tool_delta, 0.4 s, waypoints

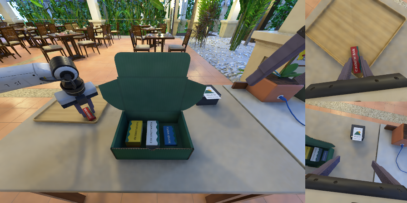R 328 125 240, -1 93 36, 100 0 4, 128. L -326 373 360, -20 96 21, 72 0 70, 31. Base. Head 8 40. Camera 399, 0 64 77, 100 0 0

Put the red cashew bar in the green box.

L506494431499500503494 B500500500
